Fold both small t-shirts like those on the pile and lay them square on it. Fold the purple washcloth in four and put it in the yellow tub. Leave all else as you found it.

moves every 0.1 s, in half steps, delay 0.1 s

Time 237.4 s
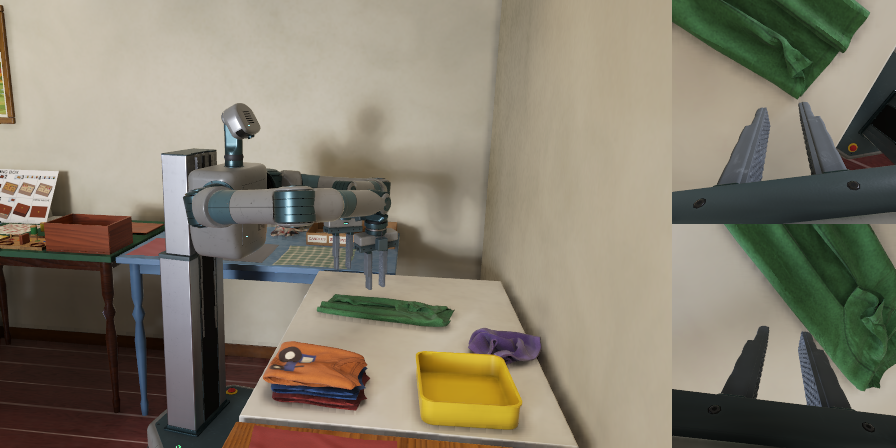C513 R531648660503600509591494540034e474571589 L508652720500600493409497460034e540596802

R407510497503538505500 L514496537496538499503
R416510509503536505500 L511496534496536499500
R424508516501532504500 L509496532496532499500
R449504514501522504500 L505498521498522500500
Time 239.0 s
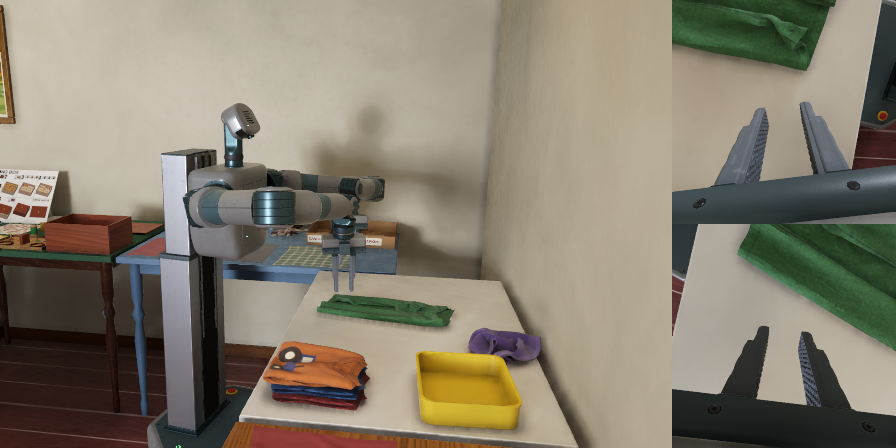C513 R509651660502599510600497508034e464571581 L512651729497599490400496492037e536596817

hold
R479504519500508500500 L492506485498508500500
R460512538502516500504 L485514465498516498500
R441526564504526503500e529504523 L478530448496526497500
R439538577504530503505 L473542443496530497503
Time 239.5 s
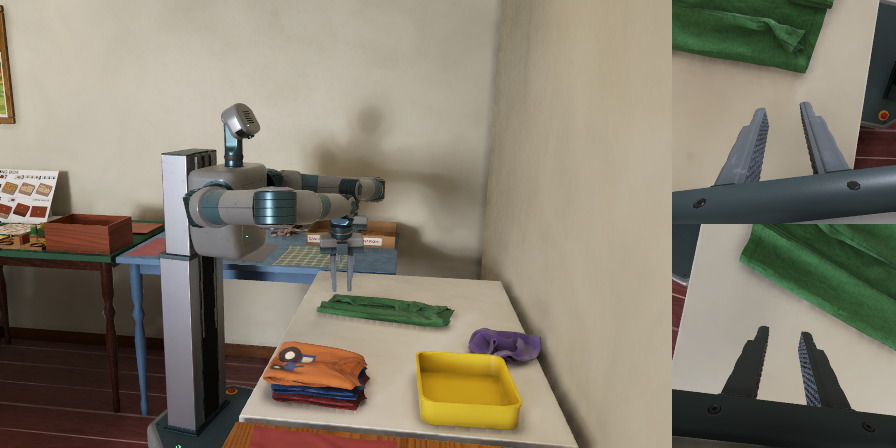C513 R506652663503599510600497504034e465571582 L511652727497599489400497495037e537597814

R442552586504532503500 L472556445496534497500
R452560587506532503500 L474562449494534497500
R465562578506530503500 L480560458494530497500
R478558563506526503500 L485554469496526497500
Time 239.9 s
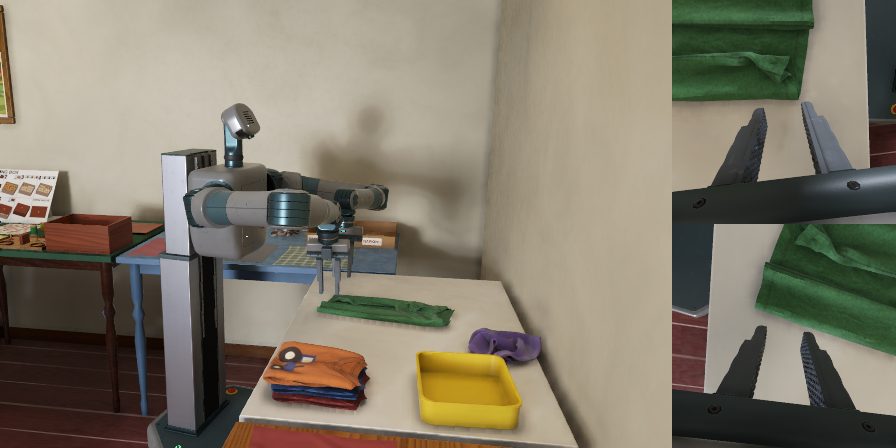C513 R497660677503599512599498486039e474574589 L507661718496599488401498515040e539604804

R489538541502518502500 L491534482496516497500
L493516493498508498500
hold
hold
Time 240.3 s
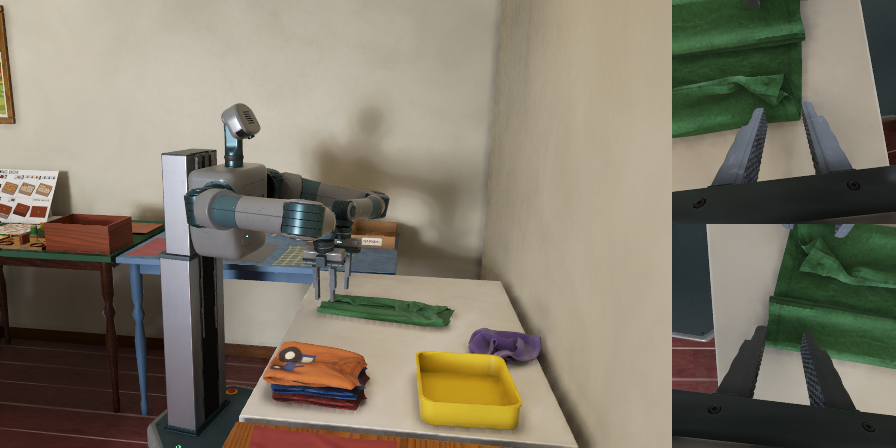C513 R494668685503599513597500474039e481581595 L505668713496599487403500526040e539610800

hold
hold
hold
R500520500 L502520500
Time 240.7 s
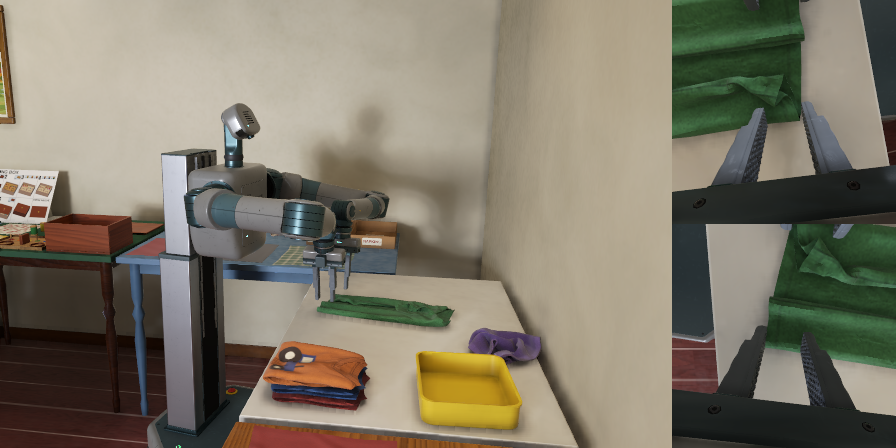C513 R494668685503599513596500474039e481581595 L505668713497599487403500526040e539610800

R500540498 L504540499
R503552496 L504550499
R503544496e500532498 L505544497
R502530498e498518498 L502530498e495516505
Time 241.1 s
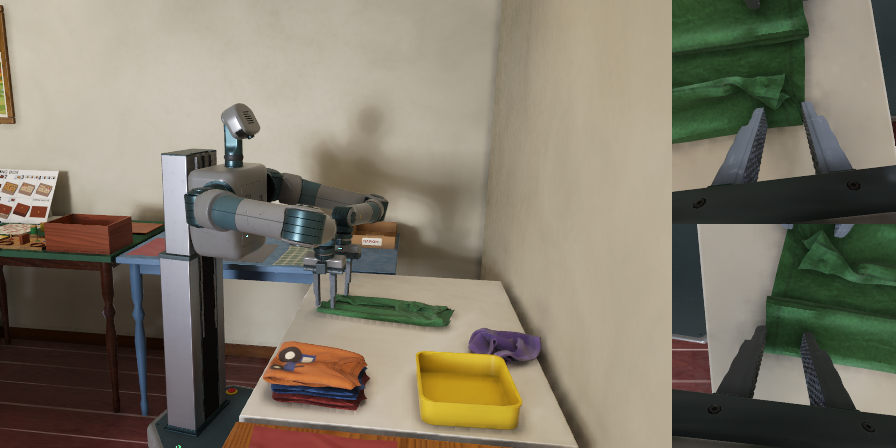C513 R495674684503599513597500474039e481585595 L506674713496599487403500526040e538613801

R500518498500500498490 L500520498500500500490
R500508498500500498490 L500508500500500500490
R500506498500500500496 L502504500500500500490
R502506498 L502502500500500500495
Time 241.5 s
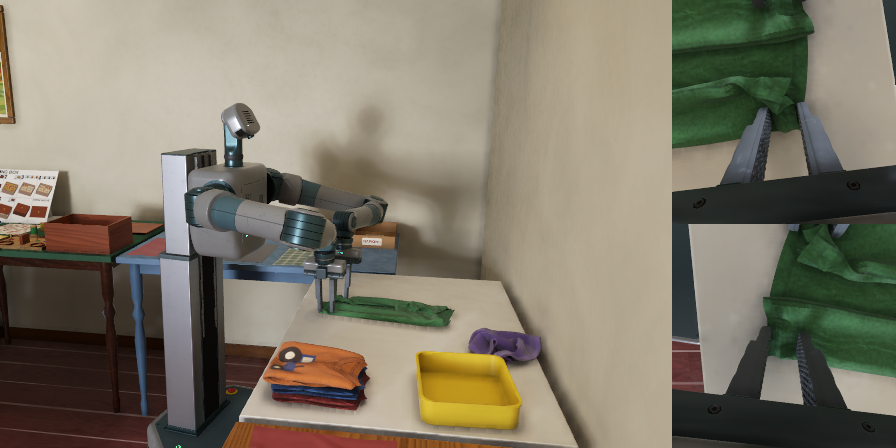C513 R495677684504599513597500474026e481588595 L506677713497599487403500526031e537615801

R504504499500500500492 L504502499500500500490
R504504499
R502504498500500500495 L502502498500500500492
R504504499 L504502499
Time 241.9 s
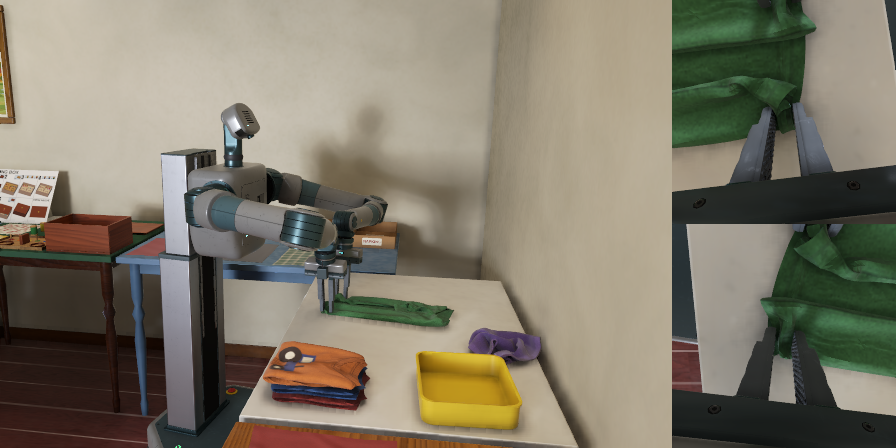C513 R496677684504599513597500474015e481588595 L507677713497599486403500526014e537615801

R504504499500500500494 L504502499500500500496
R505504497 L504502499
R502504498500500500497 L504502499500500500494
R505504497 L504502499500500500494
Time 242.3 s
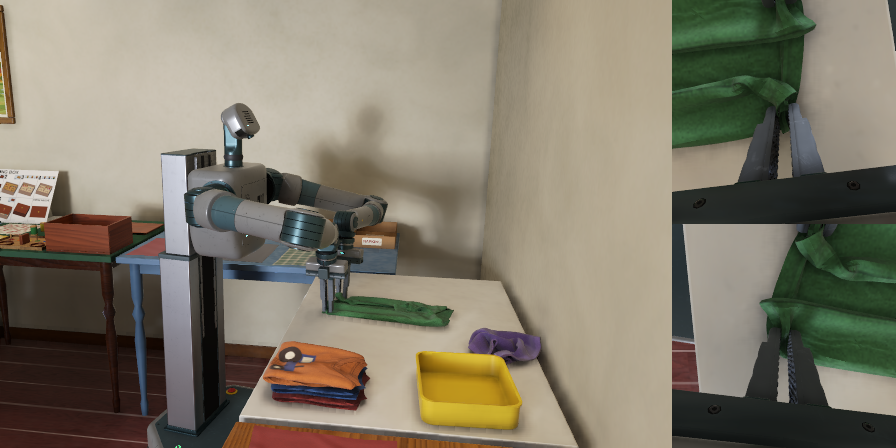C513 R497677684504599513597500474006e481588595 L508677712497599486404500526007e537615801

L504502499
R504504499 L504502499
R504504499 L504502499
hold
